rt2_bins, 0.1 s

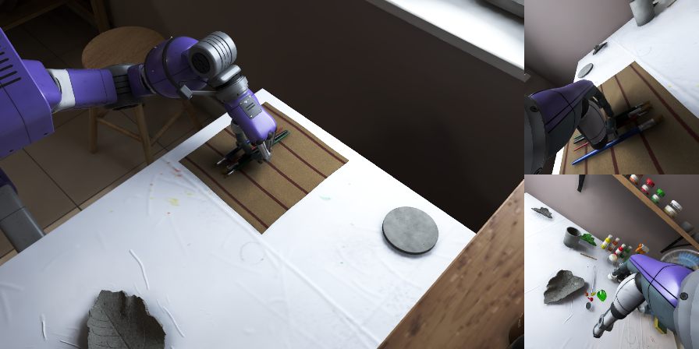R 419 34 1026, 0 0 -100, 100 0 0, 96, tips 15 -12 123, 21 106 124, 4 106 125, -13 107 122. L 341 540 755, 5 1 -100, -99 -14 -5, 0, tips 17 -35 105, 19 -55 108, 6 -45 65, -10 -42 58. Base. Camera 874 122 1552, -48 39 -78, 63 77 0

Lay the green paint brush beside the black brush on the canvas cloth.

0 128 128 128 128 128 128 0 128 128 128 128 128 128 128 128 128 128 128 128 128 128 128 128 128 128 231 128 130 128 128 126 128 128 128 130 128 128 130 128 128 128
